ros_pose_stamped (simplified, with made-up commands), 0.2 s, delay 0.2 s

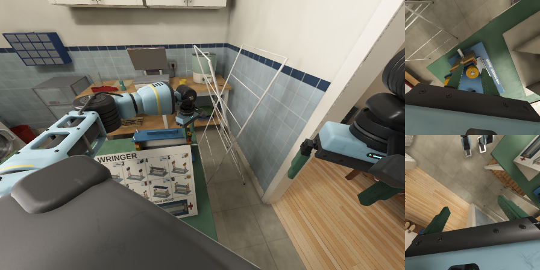R 347 -116 1193, 0 0 -100, 0 100 0, 110. L 559 349 996, -1 1 -100, -99 15 1, 40. Base. Head 27 40. Camera 108 39 1439, 68 35 -64, 45 -89 0
right_pose: {position: {x: 0.3465, y: -0.1158, z: 1.1928}, orientation: {x: -0.001, y: -1.000, z: 0.000, w: 0.000}}
right_gripper: {position: 0.1100}
left_pose: {position: {x: 0.5594, y: 0.3490, z: 0.9960}, orientation: {x: 0.652, y: -0.758, z: -0.006, w: 0.001}}
left_gripper: {position: 0.0402}
base: {forward: 0.0000, left: 0.0000, turn_left: 0.000}
head: {pan: 0.471, tilt: 0.697}

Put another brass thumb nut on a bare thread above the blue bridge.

right_pose: {position: {x: 0.3461, y: -0.1161, z: 1.1928}, orientation: {x: -0.001, y: -1.000, z: 0.000, w: 0.000}}
left_pose: {position: {x: 0.5601, y: 0.3489, z: 1.0323}, orientation: {x: 0.652, y: -0.758, z: -0.005, w: 0.000}}
base: {forward: 0.0000, left: 0.0001, turn_left: 0.000}
